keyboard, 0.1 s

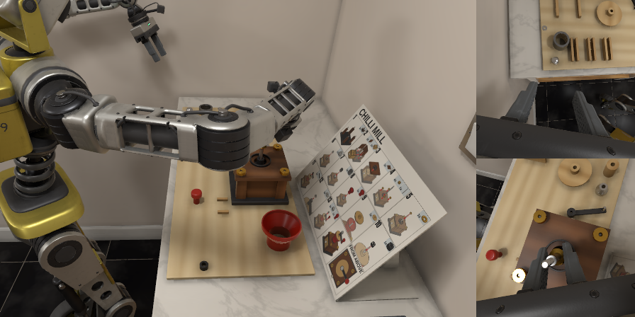R 95 536 826, -28 87 41, 83 0 56, 22. L -254 482 1278, 46 88 -9, -19 0 -98, 52. Camera 706, 3 58 81, 100 -6 0

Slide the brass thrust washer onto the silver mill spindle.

R> f9 w1 x6
